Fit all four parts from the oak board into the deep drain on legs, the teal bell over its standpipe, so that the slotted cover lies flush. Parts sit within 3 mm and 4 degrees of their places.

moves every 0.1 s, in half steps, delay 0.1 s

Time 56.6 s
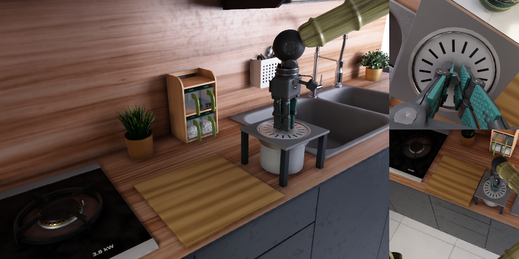C523 R563586465500600500429500430014e669481435

R500502500500500500528
hold
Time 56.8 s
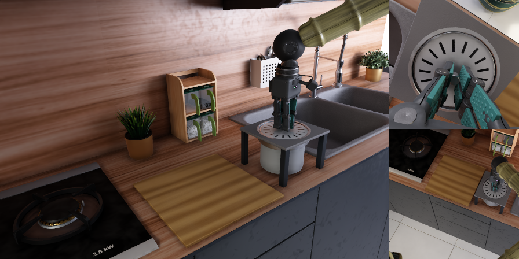C523 R563586465500600500429500430019e669481435

hold
hold
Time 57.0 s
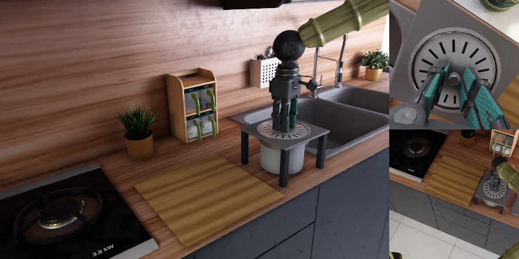C523 R563586466500600500429500430043e669481435

hold
hold
R499476498500500500518e505496497
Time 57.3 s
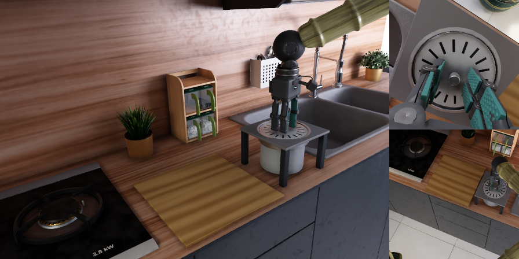C523 R563586466500600500429500430042e669481435

R499448498e511486491
R499422498e514476485
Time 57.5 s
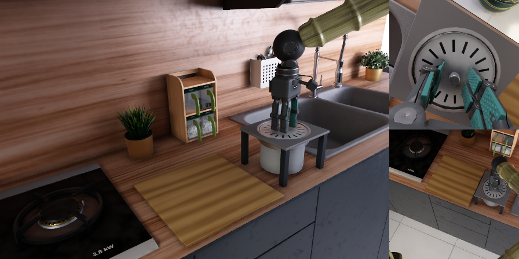C523 R562583466500600500429500430050e671480434

R501410497e514474480
R499424498e512478484
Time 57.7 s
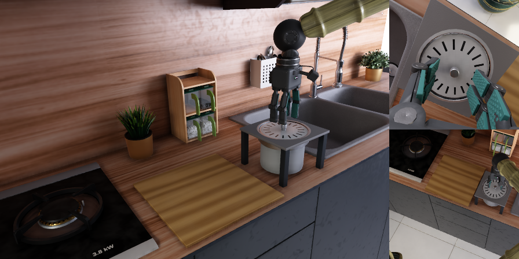C523 R563572466500600500429500430060e672477432

R499448498e506486490
R498476501
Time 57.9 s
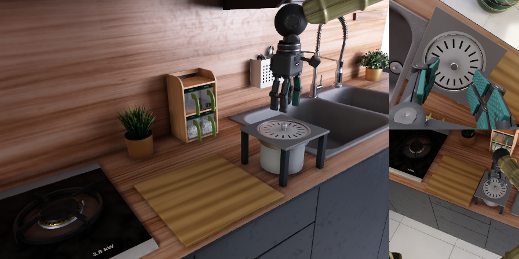C523 R563567465499600500429500430060e673475431

R500494500
hold
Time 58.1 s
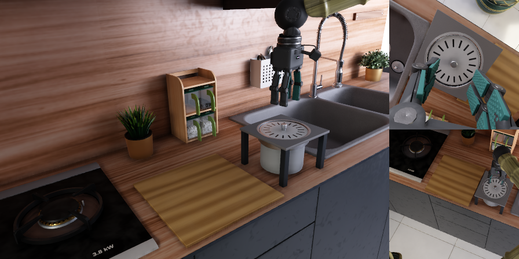C523 R563565466500600500429500430060e673475431

hold
R499500498
